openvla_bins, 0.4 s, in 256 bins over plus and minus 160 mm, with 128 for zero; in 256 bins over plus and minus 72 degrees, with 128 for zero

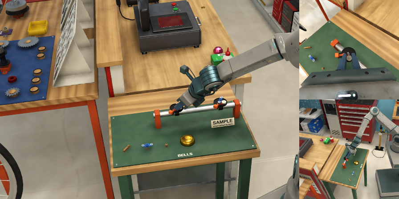R 114 22 1584, -42 42 81, 62 -51 59, 16. Camera 1080, -8 -79 -60

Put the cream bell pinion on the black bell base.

128 129 129 128 128 128 72
